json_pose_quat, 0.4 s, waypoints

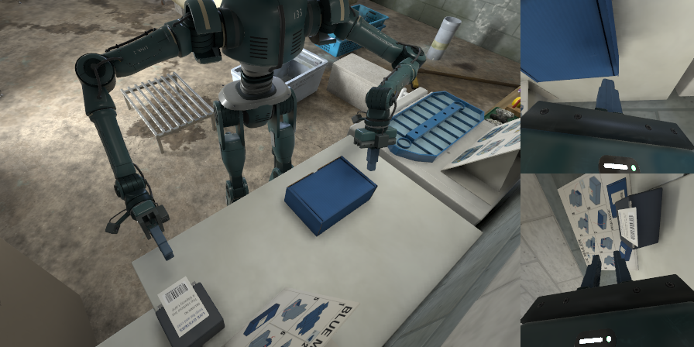R 578 -467 149, 95 25 -17, -16 -5 -99, 24. L 513 171 142, 42 -7 -90, 19 98 1, 0. Base. Camera 924 -400 802, -58 27 -77, 37 93 4
{"right": {"position": [0.578, -0.467, 0.149], "rotation": [0.508, -0.609, 0.463, -0.396], "gripper": 0.024}, "left": {"position": [0.513, 0.171, 0.142], "rotation": [0.218, 0.093, 0.971, -0.017], "gripper": 0.000}, "base": [0.000, 0.000, 0.000]}

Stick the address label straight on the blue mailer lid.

{"right": {"position": [0.587, -0.495, 0.150], "rotation": [0.499, -0.604, 0.474, -0.401]}}
